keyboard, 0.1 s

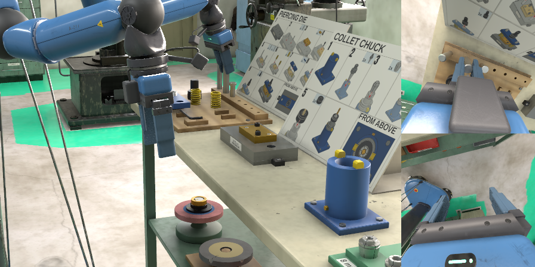R -72 349 1099, 11 99 -6, 30 -9 -95, 94. L 79 396 1996, 28 95 16, 51 0 -86, 19. Base. Camera 489, 0 29 96, 100 0 0

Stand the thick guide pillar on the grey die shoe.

L> d1 r15 s4 x19
